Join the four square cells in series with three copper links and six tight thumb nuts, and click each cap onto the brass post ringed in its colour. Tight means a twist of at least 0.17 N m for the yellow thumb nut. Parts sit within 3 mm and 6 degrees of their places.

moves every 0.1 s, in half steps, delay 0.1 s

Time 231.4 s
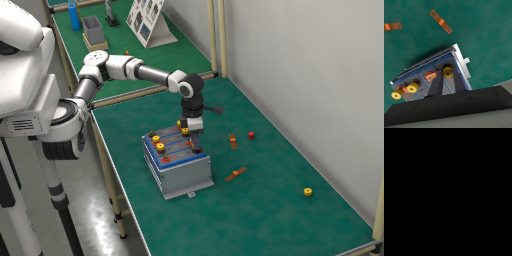C535 R473756590500600500493500400023e394698634

R498500500498610500500
R500500500498610500500
R500500500498610500500
R500500500498610500500
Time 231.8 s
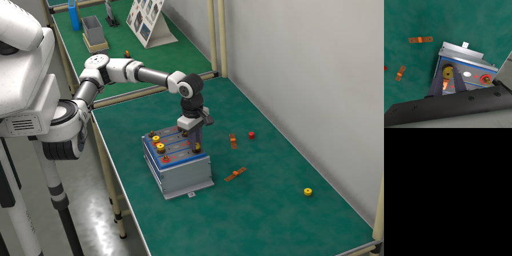C535 R473756590500600500422500437023e394701634

R500500500498610500500
R500500500498610500500e502522502
R500500500498610500500
R500500500500610500500
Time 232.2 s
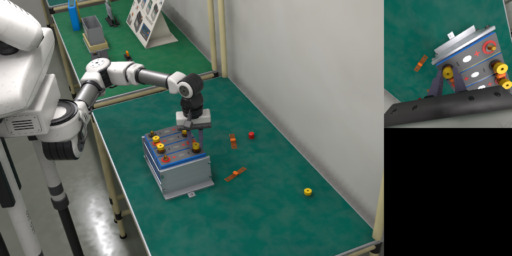C535 R473756590500600500400500504023e394704635

R500500500500610500500
R500500500498610500500
R500500500498610498500
R500500500498610498500
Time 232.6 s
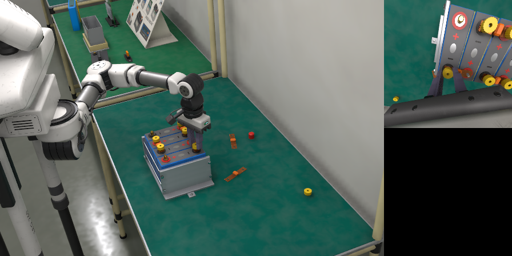C535 R473756590499600500435500576023e395707635

R500500500500610498500
R500500500498610498500
R500500500498602498510
R500500500500564500507
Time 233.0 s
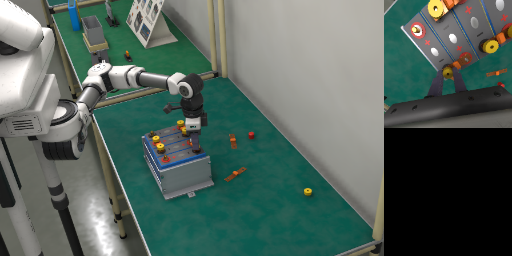C535 R472756590500600500511500599023e395709635

R500500500500524500500
hold
hold
hold
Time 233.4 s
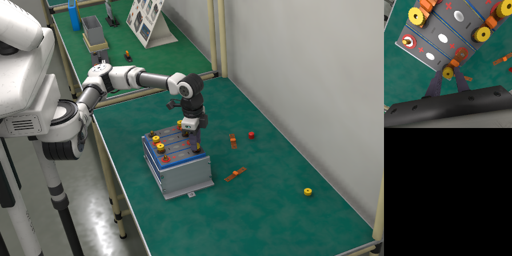C535 R473756590500600500530500595030e395710635

R500500498500492500500
R500500498500454500500e502506500
R500500500500414500500
R500502500500394500500
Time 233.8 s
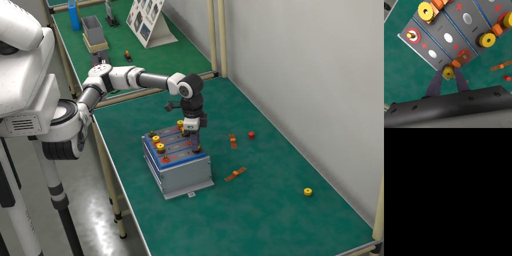C535 R472756590500600500507500600030e395710635

R500502500500390500500
R500500500500390502500
R500498502500390502500
R500498500500390500500
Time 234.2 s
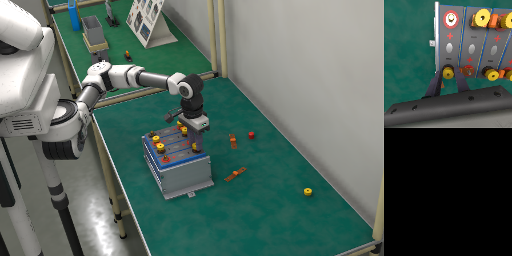C535 R473756590499600500425500566030e395707635

R500500500500390500500
R500500500500390500500
R500500500502390502500
R500500500500390502500
